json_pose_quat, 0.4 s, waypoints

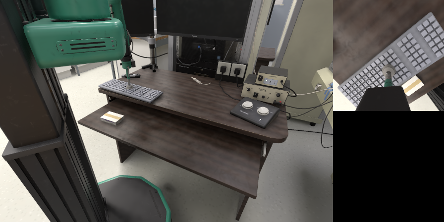R 244 455 746, 3 7 -100, 0 -100 -7, 0. Camera 48 -501 1168, 36 77 -53, 91 -42 0
{"arm": {"position": [0.244, 0.455, 0.746], "rotation": [0.035, -0.999, -0.001, -0.013], "gripper": 0.000}}

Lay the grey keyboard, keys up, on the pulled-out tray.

{"arm": {"position": [0.244, 0.456, 0.774], "rotation": [0.028, -1.000, -0.002, -0.011]}}
